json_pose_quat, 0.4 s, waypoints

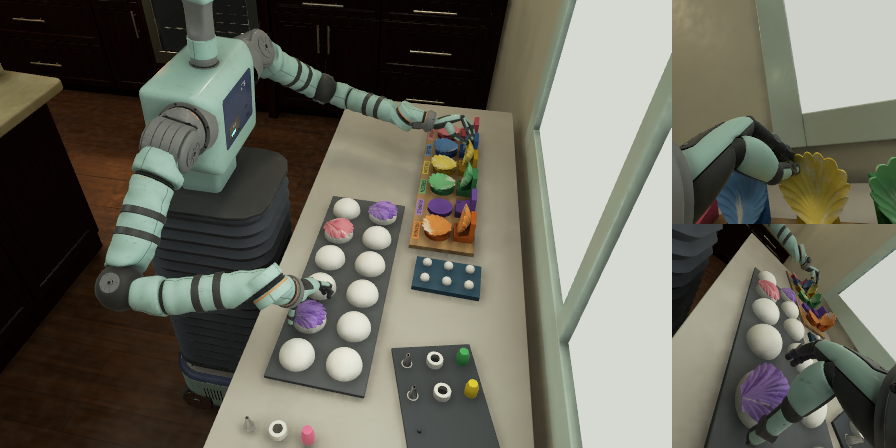R 342 -357 912, 3 6 -100, 53 84 7, 81, tips 13 -14 102, 18 92 102, 3 93 104. L 666 304 976, 72 -43 -55, -69 -44 -57, 1, tips 13 -30 104, 18 -43 106, 4 -44 105. Base. Camera 560 -1071 1811, -16 73 -66, 98 21 -1
{"right": {"position": [0.342, -0.357, 0.912], "rotation": [0.007, 0.277, 0.960, 0.035], "gripper": 0.081, "thumb": [0.013, -0.014, 0.102], "index": [0.018, 0.092, 0.102], "middle": [0.003, 0.093, 0.104]}, "left": {"position": [0.666, 0.304, 0.976], "rotation": [0.050, -0.705, 0.525, -0.474], "gripper": 0.001, "thumb": [0.013, -0.030, 0.104], "index": [0.018, -0.043, 0.106], "middle": [0.004, -0.044, 0.105]}, "base": [0.000, 0.000, 0.000]}

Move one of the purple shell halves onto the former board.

{"right": {"position": [0.342, -0.357, 0.891], "middle": [0.003, 0.093, 0.103]}, "left": {"position": [0.667, 0.304, 0.965], "rotation": [0.055, -0.705, 0.522, -0.476], "gripper": 0.000, "thumb": [0.014, -0.034, 0.103], "index": [0.018, -0.041, 0.105], "middle": [0.004, -0.043, 0.104]}}
